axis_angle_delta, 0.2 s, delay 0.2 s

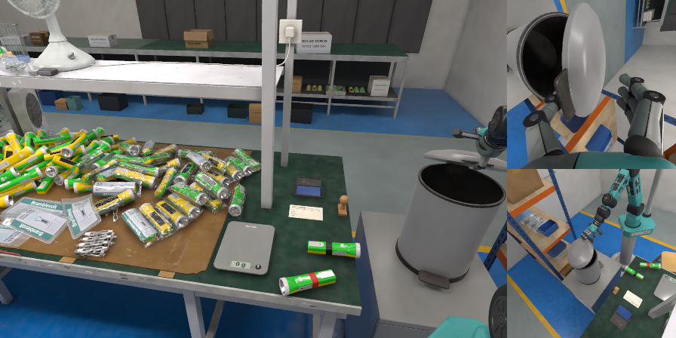R 324 -463 498, 37 -64 -67, 34 -58 74, 74, tips 0 -46 122, 19 43 123, 0 44 123, -19 43 123. Camera 49 505 921, 70 -48 -52, -57 -82 -1

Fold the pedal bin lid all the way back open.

position: 3.1 -5.1 8.1; rotation: -0.87 -0.50 0.00 5.4; gripper: 7.3; thumb: 0.0 0.2 0.0; index: 0.0 0.0 0.0; middle: 0.0 0.0 0.0; ring: 0.0 0.0 0.0
